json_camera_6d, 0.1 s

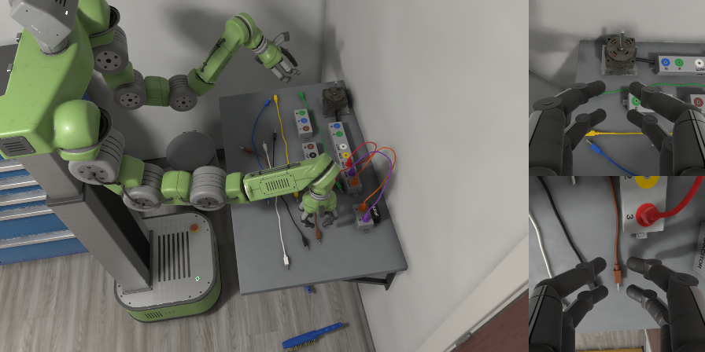R 161 129 1333, 6 56 82, 100 -9 0, 21, tips 18 -19 147, 18 19 147, -18 19 147, -18 -19 147. L 93 -361 1515, 66 36 66, 13 81 -57, 24, tips 18 20 146, 18 -20 146, -18 -20 147, -18 20 147. Base. Camera 1246, -6 -56 -82
{"right": {"position": [0.161, 0.129, 1.333], "rotation": [-0.073, -0.821, 0.566, 0.996, -0.092, -0.004], "gripper": 0.021, "thumb": [0.018, -0.019, 0.147], "index": [0.018, 0.019, 0.147], "middle": [-0.018, 0.019, 0.147], "ring": [-0.018, -0.019, 0.147]}, "left": {"position": [0.093, -0.361, 1.515], "rotation": [0.741, -0.464, -0.486, 0.135, 0.811, -0.569], "gripper": 0.024, "thumb": [0.018, 0.020, 0.146], "index": [0.018, -0.020, 0.146], "middle": [-0.018, -0.020, 0.147], "ring": [-0.018, 0.020, 0.147]}, "base": [0.000, 0.000, 0.000]}

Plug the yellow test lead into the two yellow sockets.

{"right": {"position": [0.162, 0.145, 1.354], "rotation": [-0.108, -0.817, 0.566, 0.993, -0.120, 0.016], "gripper": 0.021, "thumb": [0.018, -0.019, 0.147], "index": [0.018, 0.019, 0.146], "middle": [-0.018, 0.018, 0.147], "ring": [-0.018, -0.018, 0.146]}, "left": {"position": [0.093, -0.361, 1.515], "rotation": [0.741, -0.464, -0.486, 0.135, 0.811, -0.569], "gripper": 0.025, "thumb": [0.018, 0.020, 0.146], "index": [0.018, -0.020, 0.146], "middle": [-0.018, -0.020, 0.147], "ring": [-0.018, 0.020, 0.147]}, "base": [0.000, 0.000, 0.000]}
